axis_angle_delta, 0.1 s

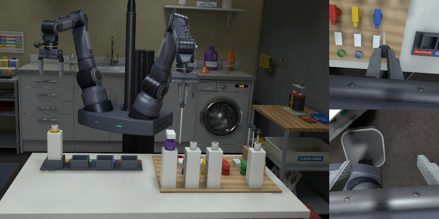R 307 -259 357, 0 0 -100, 0 -100 0, 110. L 362 467 316, 8 3 -100, 50 -87 1, 10. Base. Camera 1868 1034 635, -90 -38 -22, -40 91 5

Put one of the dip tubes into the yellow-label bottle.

right position: 0.0 0.0 0.0; rotation: 1.00 0.07 0.02 0.1
left position: 2.7 -5.9 0.9; rotation: -0.78 -0.62 0.09 0.4; gripper: 0.0
base: 0.0 0.0 0.0
